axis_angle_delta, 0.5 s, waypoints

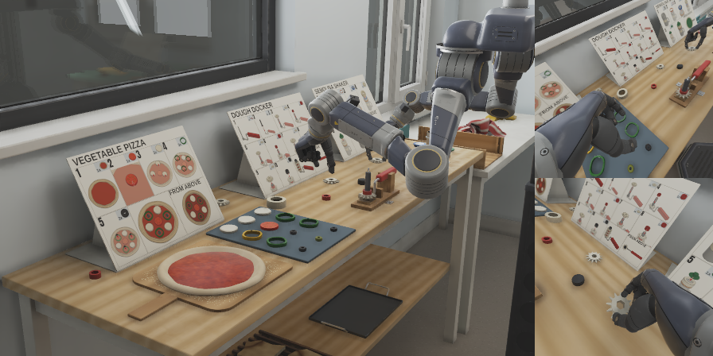R 537 -311 62, -12 32 -94, 94 34 0, 20, tips 15 22 125, 15 69 126, 7 44 64, -10 42 58, -22 41 52. L 413 280 197, -12 -32 -94, -93 37 0, 32, tips 15 -14 125, 15 -79 125, 6 -44 74, -10 -40 66, -21 -39 60. Base. Camera -451 1774 713, 55 -78 -31, -82 -57 0

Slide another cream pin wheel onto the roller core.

right position: -5.5 18.0 5.6; rotation: 0.02 0.03 1.00 16.1; gripper: 0.5; thumb: 0.1 1.1 -0.2; index: 0.1 -1.0 -0.2; middle: 0.0 0.0 0.0; ring: 0.0 0.0 0.0; little: 0.1 -0.1 0.1
left position: 0.0 0.0 0.0; gripper: 3.2; thumb: 0.0 0.0 0.0; index: 0.0 0.0 0.0; middle: 0.0 0.0 -0.1; ring: 0.0 0.0 0.0; little: 0.0 0.0 0.0
base: 0.0 0.0 0.0
